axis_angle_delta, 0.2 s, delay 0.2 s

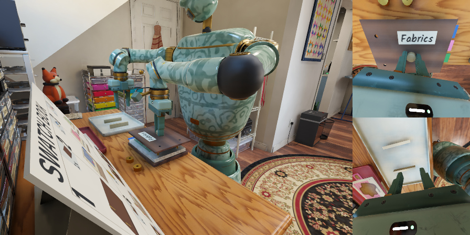R 405 -256 109, 0 0 -100, -100 -1 0, 44. L 400 69 76, 1 0 -100, -22 -98 0, 23. Base. Camera 714 567 317, -59 -75 -31, -79 61 2

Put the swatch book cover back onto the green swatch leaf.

right position: 0.0 0.0 0.1
left position: 0.1 -1.0 -0.7; rotation: -0.94 -0.32 0.07 0.4; gripper: 0.0
base: 0.0 0.0 0.0
